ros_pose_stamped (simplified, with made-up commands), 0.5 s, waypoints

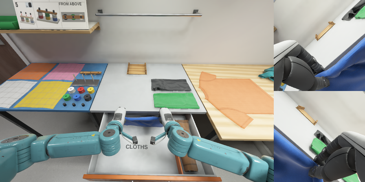R 488 -131 777, 41 0 -91, 91 -1 41, 0, tips 16 37 126, 21 51 126, 3 49 126. L 490 75 777, 41 0 -91, -91 1 -41, 0, tips 14 -36 125, 19 -51 126, 4 -51 125. Base. Head 0 45. Camera 179 0 1292, 71 0 -71, 0 -100 0
right_pose: {position: {x: 0.4883, y: -0.1310, z: 0.7768}, orientation: {x: 0.694, y: 0.689, z: 0.148, w: 0.148}}
right_gripper: {position: 0.0000}
right_thumb: {thumb_x: 0.0159, thumb_y: 0.0371, thumb_z: 0.1257}
right_index: {index_x: 0.0214, index_y: 0.0512, index_z: 0.1258}
right_middle: {middle_x: 0.0028, middle_y: 0.0489, middle_z: 0.1260}
left_pose: {position: {x: 0.4901, y: 0.0745, z: 0.7768}, orientation: {x: -0.688, y: 0.695, z: -0.149, w: 0.148}}
left_gripper: {position: 0.0002}
left_thumb: {thumb_x: 0.0143, thumb_y: -0.0361, thumb_z: 0.1250}
left_index: {index_x: 0.0194, index_y: -0.0515, index_z: 0.1258}
left_middle: {middle_x: 0.0044, middle_y: -0.0510, middle_z: 0.1254}
base: {forward: 0.0000, left: 0.0000, turn_left: 0.000}
head: {pan: 0.001, tilt: 0.785}

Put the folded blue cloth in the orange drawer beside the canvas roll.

right_pose: {position: {x: 0.4286, y: -0.1315, z: 0.7096}, orientation: {x: 0.701, y: 0.695, z: 0.113, w: 0.113}}
right_thumb: {thumb_x: 0.0173, thumb_y: 0.0582, thumb_z: 0.1173}
right_index: {index_x: 0.0197, index_y: 0.0378, index_z: 0.1201}
right_middle: {middle_x: 0.0043, middle_y: 0.0416, middle_z: 0.1220}
left_pose: {position: {x: 0.4304, y: 0.0749, z: 0.7087}, orientation: {x: -0.696, y: 0.700, z: -0.113, w: 0.112}}
left_gripper: {position: 0.0000}
left_thumb: {thumb_x: 0.0170, thumb_y: -0.0551, thumb_z: 0.1182}
left_index: {index_x: 0.0194, index_y: -0.0379, index_z: 0.1201}
left_middle: {middle_x: 0.0047, middle_y: -0.0449, middle_z: 0.1222}
base: {forward: -0.0001, left: 0.0000, turn_left: 0.000}
head: {pan: 0.003, tilt: 0.784}
